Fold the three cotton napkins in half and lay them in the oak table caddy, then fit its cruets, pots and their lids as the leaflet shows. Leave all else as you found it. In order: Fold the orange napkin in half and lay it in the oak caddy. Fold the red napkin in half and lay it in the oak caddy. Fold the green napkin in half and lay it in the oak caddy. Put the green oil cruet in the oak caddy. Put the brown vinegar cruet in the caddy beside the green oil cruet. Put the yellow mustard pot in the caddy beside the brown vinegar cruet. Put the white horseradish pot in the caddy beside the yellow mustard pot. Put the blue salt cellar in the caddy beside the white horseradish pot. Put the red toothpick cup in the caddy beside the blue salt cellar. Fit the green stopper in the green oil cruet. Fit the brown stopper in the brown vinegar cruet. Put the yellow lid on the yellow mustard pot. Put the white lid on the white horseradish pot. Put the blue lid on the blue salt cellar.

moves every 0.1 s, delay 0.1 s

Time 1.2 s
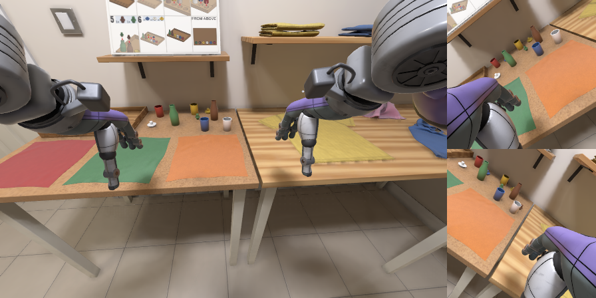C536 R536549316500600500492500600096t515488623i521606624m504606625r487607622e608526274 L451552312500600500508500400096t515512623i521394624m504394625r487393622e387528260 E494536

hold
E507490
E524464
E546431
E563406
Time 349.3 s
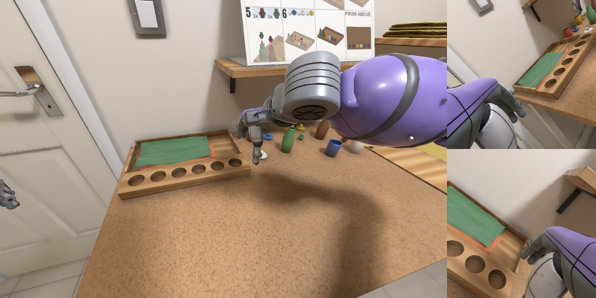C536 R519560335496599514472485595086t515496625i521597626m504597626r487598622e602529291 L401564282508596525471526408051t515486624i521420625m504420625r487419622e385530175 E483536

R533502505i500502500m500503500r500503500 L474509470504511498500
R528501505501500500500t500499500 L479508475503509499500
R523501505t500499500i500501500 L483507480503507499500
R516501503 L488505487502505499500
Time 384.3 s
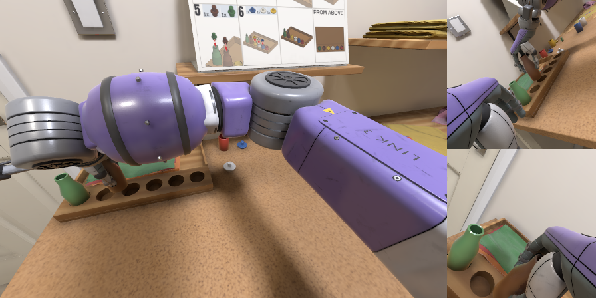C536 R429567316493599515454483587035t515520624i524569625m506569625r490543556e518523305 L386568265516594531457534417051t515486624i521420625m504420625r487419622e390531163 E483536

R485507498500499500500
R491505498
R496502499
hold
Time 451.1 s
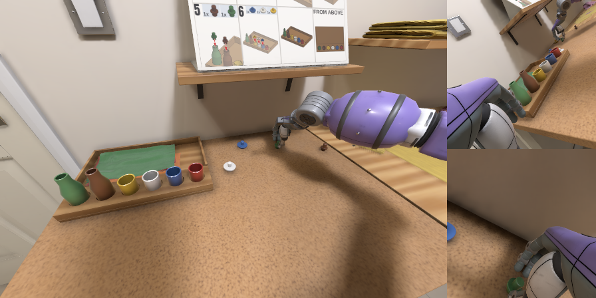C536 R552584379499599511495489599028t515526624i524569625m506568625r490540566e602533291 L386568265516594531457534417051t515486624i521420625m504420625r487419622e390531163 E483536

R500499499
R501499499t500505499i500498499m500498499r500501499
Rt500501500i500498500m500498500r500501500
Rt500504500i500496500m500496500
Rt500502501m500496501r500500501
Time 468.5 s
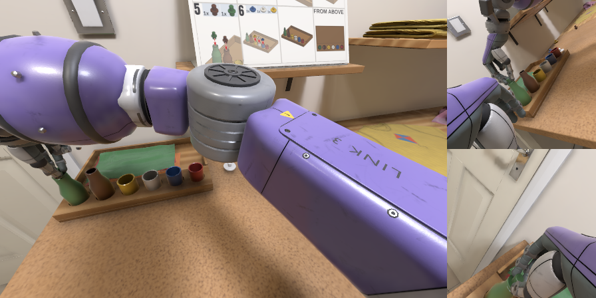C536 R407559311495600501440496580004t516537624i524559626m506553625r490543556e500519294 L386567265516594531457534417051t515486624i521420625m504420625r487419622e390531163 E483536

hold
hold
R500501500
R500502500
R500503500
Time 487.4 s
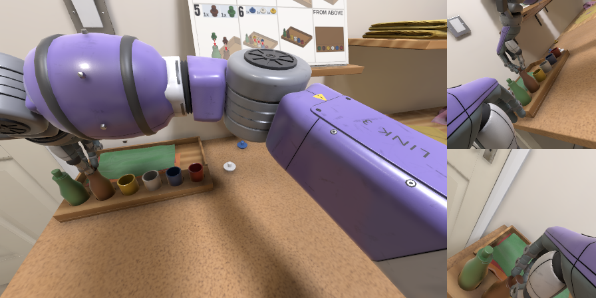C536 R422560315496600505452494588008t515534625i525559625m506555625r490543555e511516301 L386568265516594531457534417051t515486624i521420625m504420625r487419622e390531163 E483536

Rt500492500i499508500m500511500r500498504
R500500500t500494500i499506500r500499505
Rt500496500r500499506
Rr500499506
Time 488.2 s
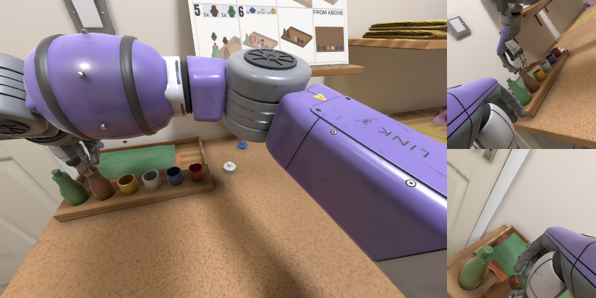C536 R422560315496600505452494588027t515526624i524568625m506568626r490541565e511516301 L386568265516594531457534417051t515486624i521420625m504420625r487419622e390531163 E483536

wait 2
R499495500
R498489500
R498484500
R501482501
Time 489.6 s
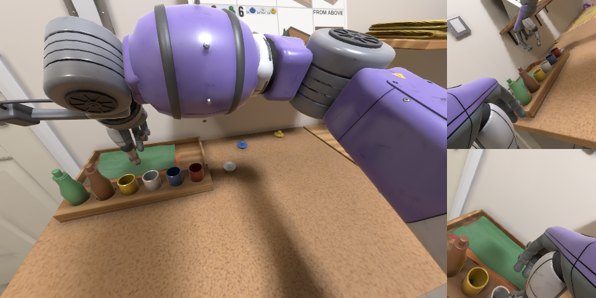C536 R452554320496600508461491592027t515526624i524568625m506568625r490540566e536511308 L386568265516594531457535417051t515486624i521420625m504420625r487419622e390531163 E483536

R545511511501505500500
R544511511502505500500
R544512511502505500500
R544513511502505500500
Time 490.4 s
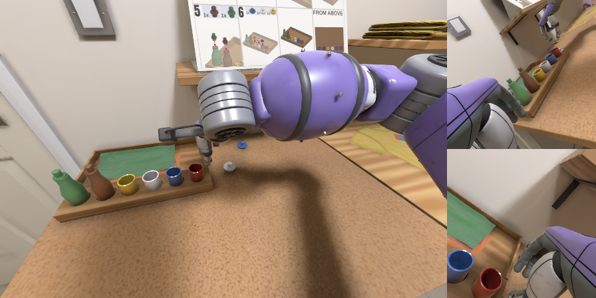C536 R489564330496599514475485596026t515526624i524567625m506568625r490540566e572518307 L386568265516594531457534417051t515486624i521420625m504420625r487419622e390531163 E483536

R543509515503504500500
R543510517503504500500
R543510519503504500500
R543510521503504500500
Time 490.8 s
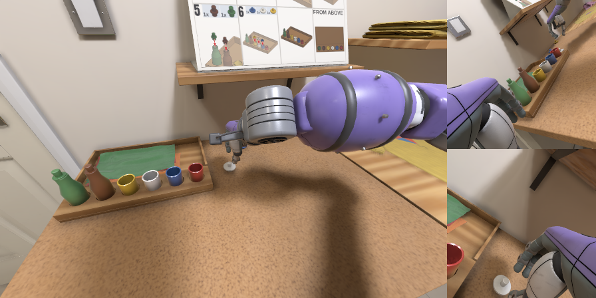C536 R508568338496598519481481596026t515526624i524567625m506568625r490540566e588522300 L386568265516594531457534417051t515486624i521420625m504420625r487419622e390531163 E483536

R541510522503504501500
R541510523504504501500e526507477
R540509525504504500500
R538508526504504500500
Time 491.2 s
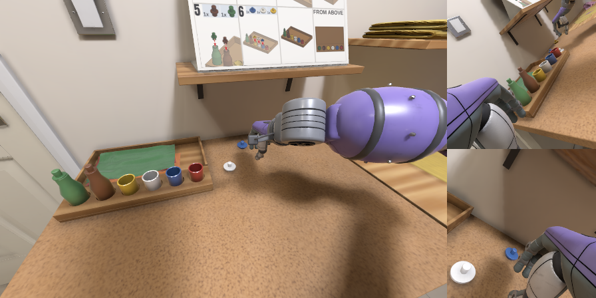C536 R526572348496597524487476596026t515526624i524567625m506568625r490540566e602527291 L386568265516594531457534417051t515486624i521420625m504420625r487419622e390531163 E483536

R536509526503504500500
R535509526503504500500
R533508527503504501500
R531507529503504500500
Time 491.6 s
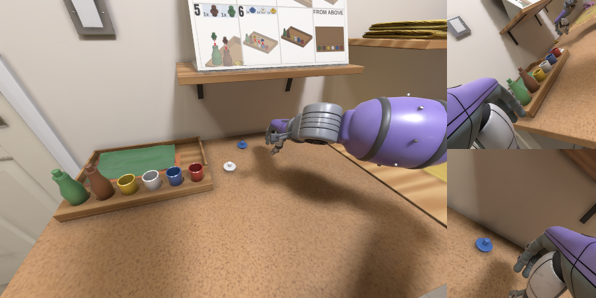C536 R541575359498596528493472596026t515526624i524567625m506568625r490540566e609530284 L386568265516594531457534417051t515486624i521420625m504420625r487419622e390531163 E483536

R528507534502504500500
R524507538502504500500
R521506541502504500500e491499511
R518505544502503500500e486498516
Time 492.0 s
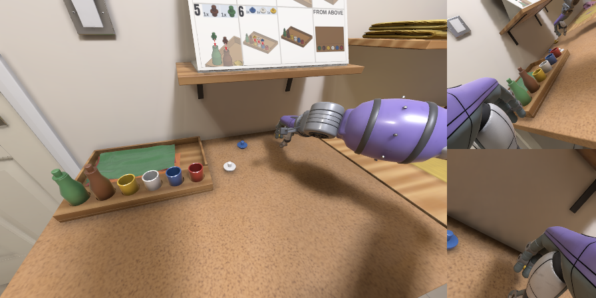C536 R552579375499595531498469595026t515526624i524567625m506568625r490540566e609531284 L386568265516594531457534417051t515486624i521420625m504420625r487419622e390531163 E483536

R516504545e483498518
R514503544501501500500
R509501537
R505501530500500500500
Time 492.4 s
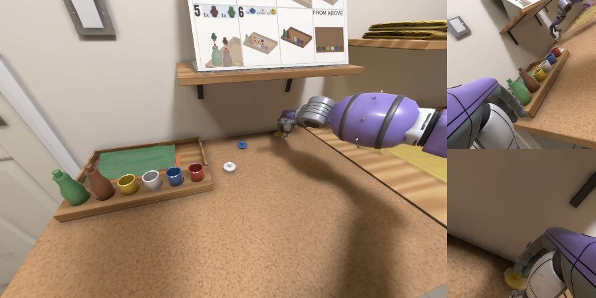C536 R559581393500595532500468595026t515526624i524567625m506568625r490540566e601531291 L386568265516594531457534417051t515486624i521420625m504420625r487419622e390531163 E483536

R502500521499500500500
R501500513
R501499506
R500500502
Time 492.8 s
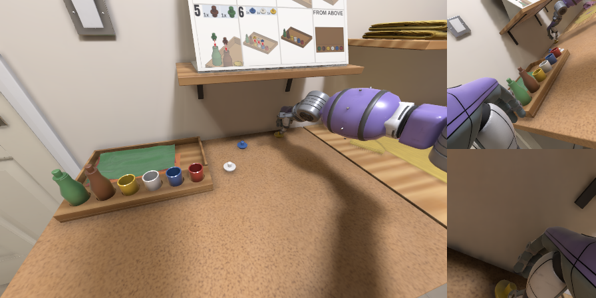C536 R560581401500595531500469595026t515526624i524567625m506568625r490540566e595531297 L386568265516594531457534417051t515486624i521420625m504420625r487419622e390531163 E483536

hold
hold
hold
R500501500499500500500
R500503501497500500500
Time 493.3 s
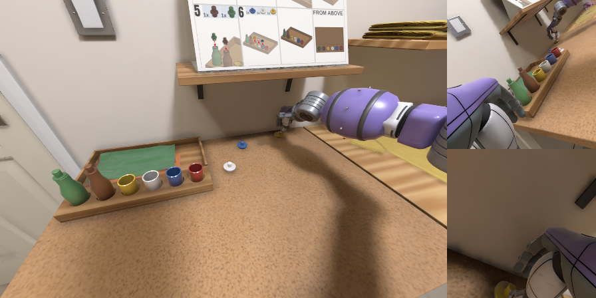C536 R560581401500595531500469595026t515526624i524567625m506568625r490540566e595531297 L386568265516594531457534417051t515486624i521420625m504420625r487419622e390531163 E483536

R499504501496500500500t500501500m500499500
R499506502495500500500t500505499i500497499m500497499r500500499
R500507502494501500500t500502500i500498500m500498500r500499500
R500507502494500500500t500503499m500498499r500500499
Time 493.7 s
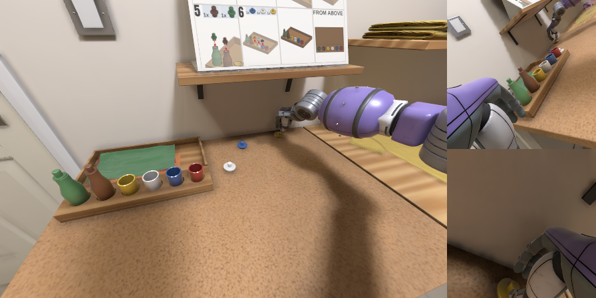C536 R560583402500597524500476597022t515529624i524566625m506566625r490540566e592531299 L386568265516594531457534417051t515486624i521420625m504420625r487419622e390531163 E483536

R500505501495500500500t500500501m500499500r500500501
R499503501497500500500t500503500i500499500r500501500
R500502501498500500500t500499501r500500501
R500502500t500499500
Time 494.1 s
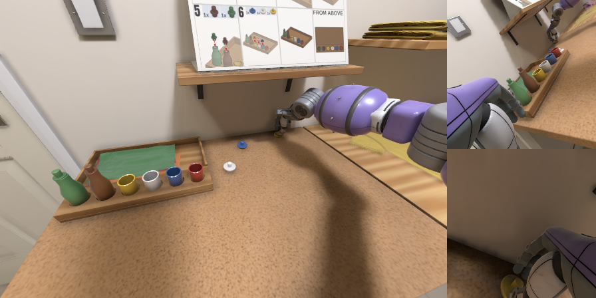C536 R560585402500598518501482598019t515530624i524565625m506565625r490540566e589531301 L386568265516594531457534417051t515486624i521420625m504420625r487419622e390531163 E483536

hold
Rt499498500
hold
Rt500501500i500498500m500498500
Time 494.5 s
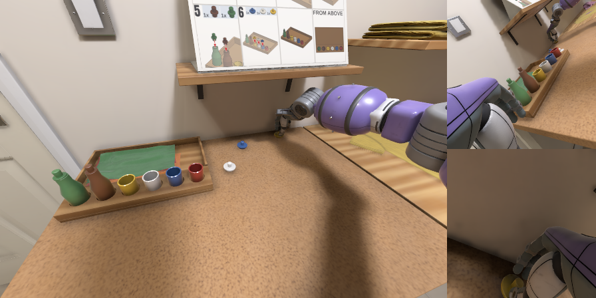C536 R560585402500598518501482598019t515530624i524564625m506565625r490540566e589531301 L386568265516594531457534417051t515486624i521420625m504420625r487419622e390531163 E483536

R501502500t500502500i500499500m500499500r500500499
R501503500t501507498i500497499m500497499r500500497
Rt501511497i499495498m500495498
R501503501t501511497i499495498r500500497
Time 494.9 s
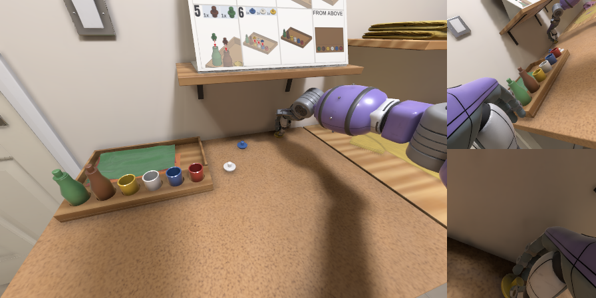C536 R560585402500598518501482598013t516534623i524562625m506562624r490540564e589531301 L386568265516594531457534417051t515486624i521420625m504420625r487419622e390531163 E483536

Rr500500497
Ri500496499r500500497
Rm500497499r500500497
Rt500506498r500500497
Ri499496499
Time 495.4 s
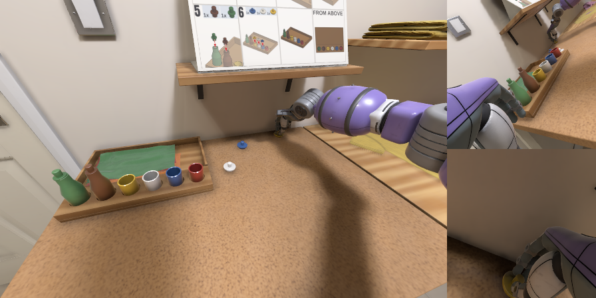C536 R560586402500598518501482598008t516538623i524560624m506560624r490540560e589531301 L386568265516594531457534417051t515486624i521420625m504420625r487419622e390531163 E483536

Rr500501497
R500500500
R500497499501500500500i499495499
R500492496503500500500r500501499
R500490490504500500500r500502499
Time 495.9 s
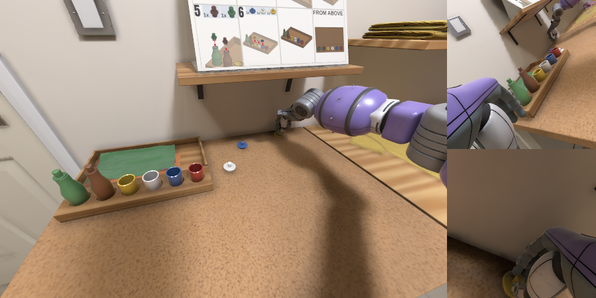C536 R560585402500598518501482598008t516538623i523560624m506560624r490541557e589531301 L386568265516594531457534417051t515486624i521420625m504420625r487419622e390531163 E483536

R499491481504500500500
R494493467504499500500
R489493455503498500500
R486493451501498500500
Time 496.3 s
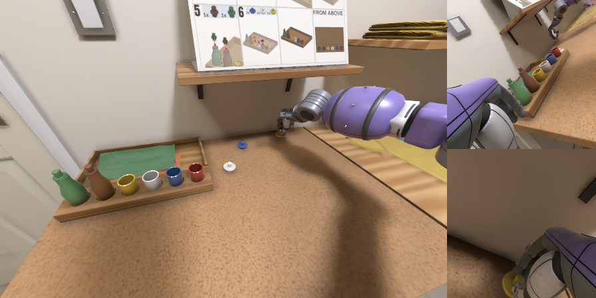C536 R559581394500597524500476597008t516538623i523560625m506560624r490543556e598530294 L386568265516594531457534417051t515486624i521420625m504420625r487419622e390531163 E483536

R483493452500497500500
R481492454499496500500
R479492456497496500500
R477492459497496500500e508494491
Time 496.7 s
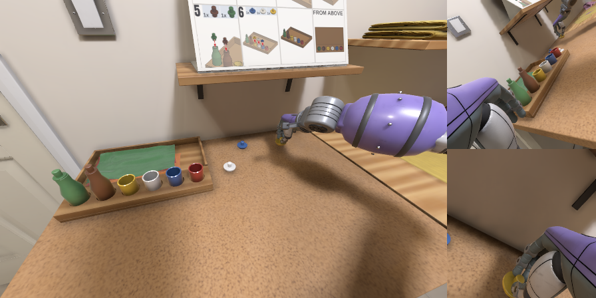C536 R553578374499597526496474596008t516538623i523560625m506560624r490543556e608530284 L386568265516594531457534417051t515486624i521420625m504420625r487419622e390531163 E483536

R474492463497496500500
R470491466497495500500
R468490471497495500500
R465489473497495500500
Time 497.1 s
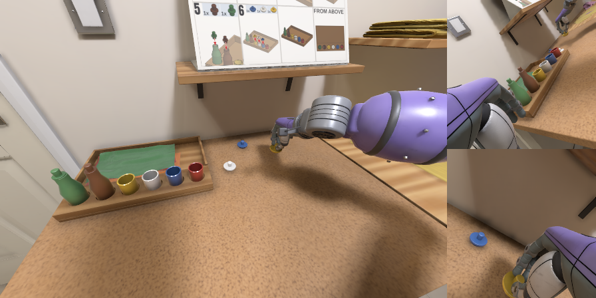C536 R542574357498597523490477597008t516538623i523560625m506560624r490543556e610528282 L386567265516594531457534417051t515486624i521420625m504420625r487419622e390531163 E483536

R462487473498495499500
R461487475498495499500
R460488476498495500500
R458488476498495500500e473485521
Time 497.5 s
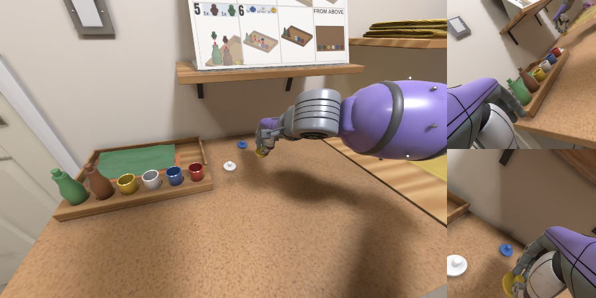C536 R526569345497598520483480596008t516538623i523560625m506560624r490543556e605525288 L386567265516594531457534417051t515486624i521420625m504420625r487419622e390531163 E483536

R457490478498495500500
R456491481498495500500
R456494483498495500500
R456495485499495500500
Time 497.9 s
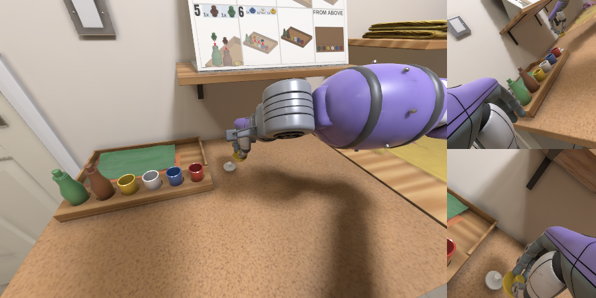C536 R508565335496598517476482595008t516538623i523560625m506560624r490543556e592520298 L386568265516594531457534417051t515486624i521420625m504420625r487419622e390531163 E483536

R455497486499495500500e460490519
R455498488498495501500e459491516
R455498489498495501500e460494514
R454498490499495501500e459496512
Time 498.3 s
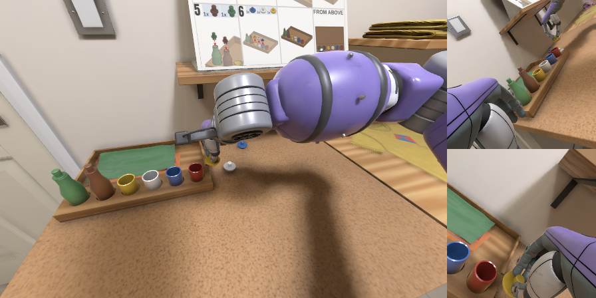C536 R489563329494599515469484594008t516538623i523560625m506560624r490543556e575516306 L386568265516594531457534417051t515486624i521420625m504420625r487419622e390531163 E483536

R454499490499496501500e457496509
R454499490499496501500
R454498490499495501500
R454497491500496502500
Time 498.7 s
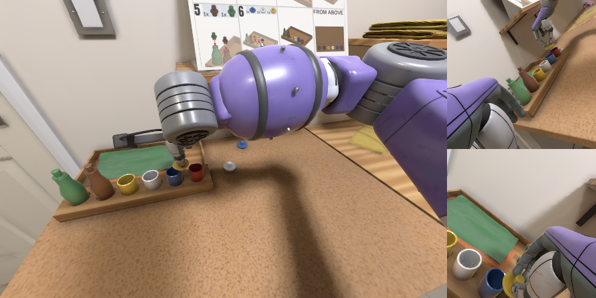C536 R469563324493599512464486592008t516538623i523560625m506560624r490543556e556514310 L386568265516594530457534417051t515486624i521420625m504420625r487419622e390531163 E483536

R453500491500496501500
R450502492500496501500
R449504492500496501500
R461505494
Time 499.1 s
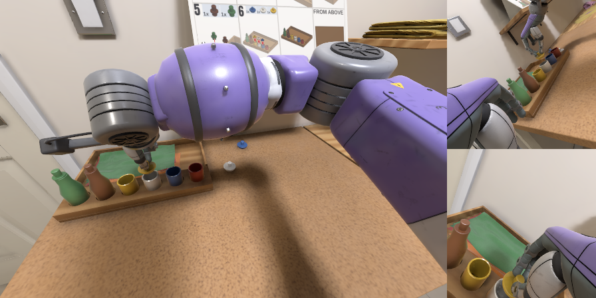C536 R448562320491599511458486590008t516538623i523560625m506560624r490543556e537515309 L386568265515594531457534417051t515486624i521420625m504420625r487419622e390531163 E483536

R477506496
R490509499501499500500
R496510500
R499506500500500501500
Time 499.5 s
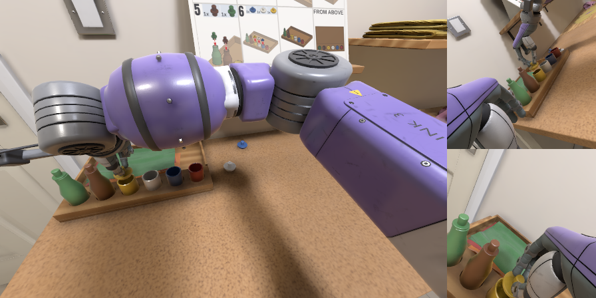C536 R437565318491599511456486589008t516538623i523560625m506560624r490543556e526517307 L386568265516594531457534417051t515486624i521420625m504420625r487419622e390531163 E483536

hold
hold
hold
R500501501499500501500
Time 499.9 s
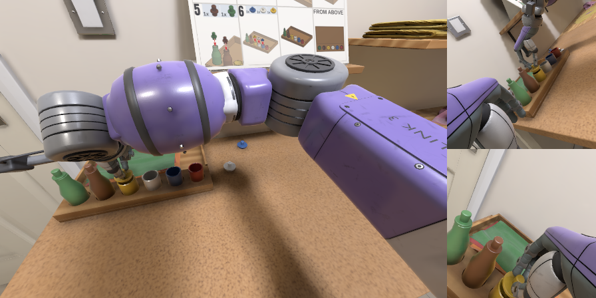C536 R436567318490599511456486589008t516538623i523560625m506560624r490543556e526518307 L386568265516594531457534417051t515486624i521420625m504420625r487419622e390531163 E483536

R501502501497499503500
R501503501496499504500
R501503501497500503500
R500502501498500502500
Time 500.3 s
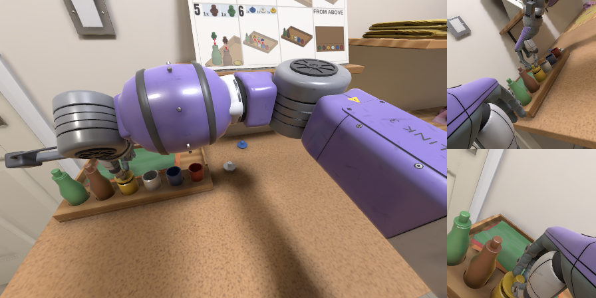C536 R436568318486599507456487589008t516538623i523560625m506560624r490543556e528519308 L386568265516594531457534417051t515486624i521420625m504420625r487419622e390531163 E483536

hold
hold
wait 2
R501501500
hold
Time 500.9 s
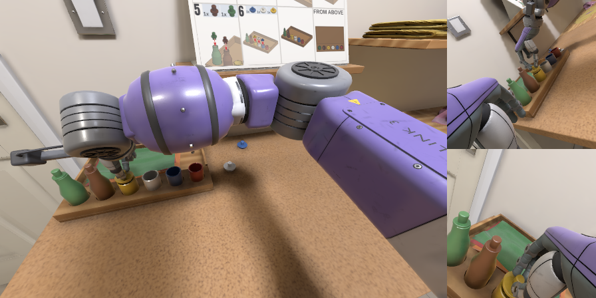C536 R436568318485599506456488589008t516538623i523560625m506560624r490543556e529520309 L386568265516594531457534417051t515486624i521420625m504420625r487419622e390531163 E483536

R500501500
R500502500
R500503500
R500503500
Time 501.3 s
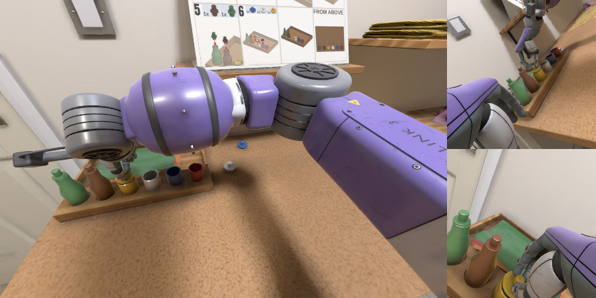C536 R436569318485599506456488589008t516538623i523560625m506560624r490543556e529520309 L386568265516594531457534417051t515486624i521420625m504420625r487419622e390531163 E483536

R500503500
R500503500
R500502500
R500501500
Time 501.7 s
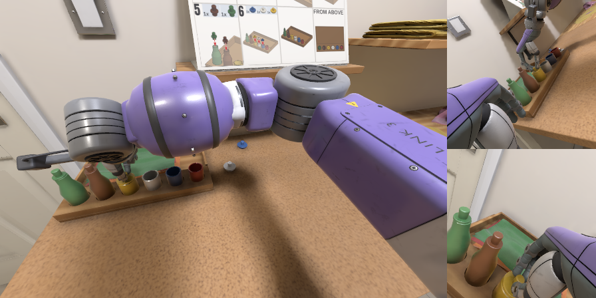C536 R436570319485599506456488589008t516538623i523560625m506560624r490543556e529521309 L386568265516594531457534417051t515486624i521420625m504420625r487419622e390531163 E483536

R500501500t502507498i499495498
hold
hold
hold
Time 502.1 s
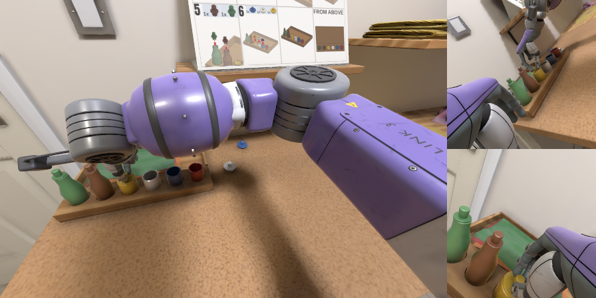C536 R436570319485599506456488589007t516537623i523560624m506560624r490543556e529521309 L386568265516594531457534417051t515486624i521420625m504420625r487419622e390531163 E483536

R500501500
R500502500
R500503500
R500505500
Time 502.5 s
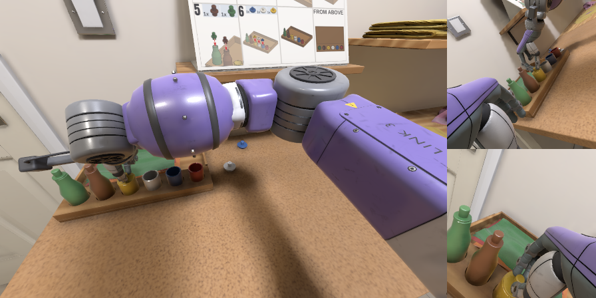C536 R436571319485599506456488589007t516538623i523560624m506560623r490543556e529521309 L386568265516594531457534417051t515486624i521420625m504420625r487419622e390531163 E483536

R500505500
R500505500
R500506500
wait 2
R500505500t500506498m500498500
R500504500
R500502500
R500500500
R500499500
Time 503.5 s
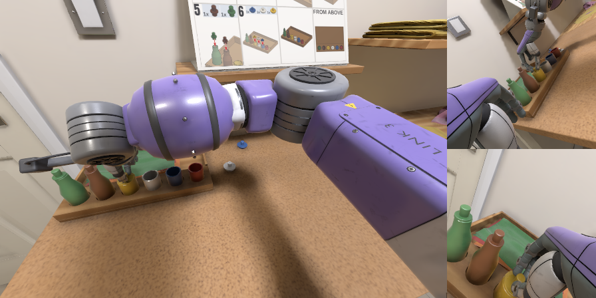C536 R436571318485599506456488589007t516539622i523560624m506560624r490543556e529522309 L386568265516594531457534417051t515486624i521420625m504420625r487419622e390531163 E483536

R500497500
hold
R500497501
hold
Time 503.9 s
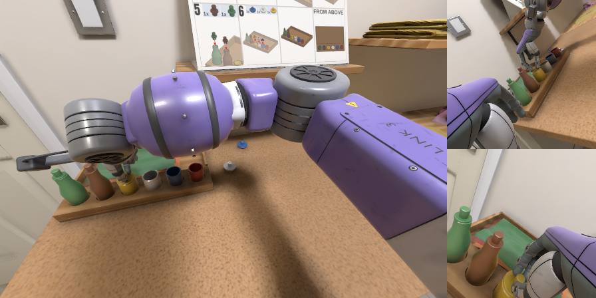C536 R436570318485599506456488589007t516538622i523560624m506560624r490543556e529521309 L386568265516594531457534417051t515486624i521420625m504420625r487419622e390531163 E483536

R500499500
hold
hold
R500501500
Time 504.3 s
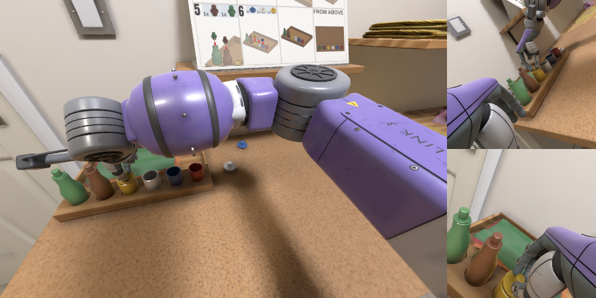C536 R436570318485599506456488589007t516538622i523560624m506560624r490543556e529521309 L386568265516594531457534417051t515486624i521420625m504420625r487419622e390531163 E483536

R500502500
R500503500m499497499
R500503500
hold
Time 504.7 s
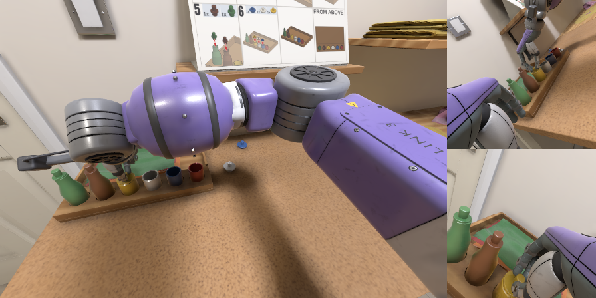C536 R436570319485599506456488589007t516538622i523560624m506560624r490543556e529521309 L386568265516594531457534417051t515486624i521420625m504420625r487419622e390531163 E483536

hold
Rt500504499i500496499
Rt500501500i500499500m500499500
Rt500499500i500501500m500501500
Rt500499500m500502500
Rt500498500i500502500m500502500
Rt500497500i500503500m500503500
Rt500496500i500503500m500503500
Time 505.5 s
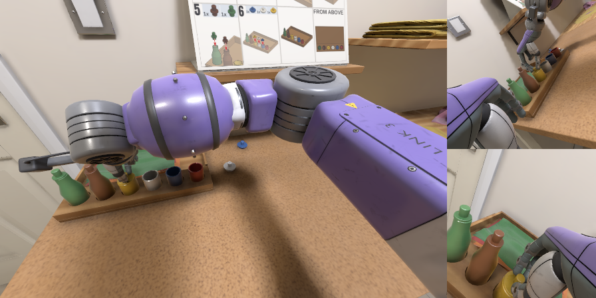C536 R436571318485599506456488589010t516537623i523562625m505561624r490543556e529521309 L386568265516594531457534417051t515486624i521420625m504420625r487419622e390531163 E483536

hold
Rt500497500i500499500
Ri500499500
hold
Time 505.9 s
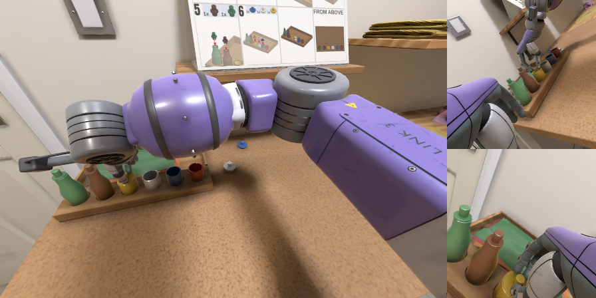C536 R436571319485599506456488589015t516534622i523565625m505564624r490543556e529521309 L386568265516594531457534417051t515486624i521420625m504420625r487419622e390531163 E483536

Rt500498501
hold
hold
R500498500
